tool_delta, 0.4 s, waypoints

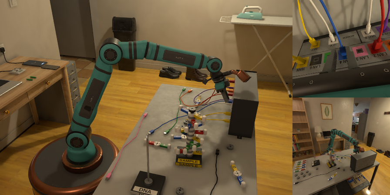R 440 769 1348, 41 90 -14, 32 0 95, 24. Base. Camera 897, -1 49 87, 100 2 0

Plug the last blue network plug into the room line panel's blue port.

R581434447524500549499 B500500500
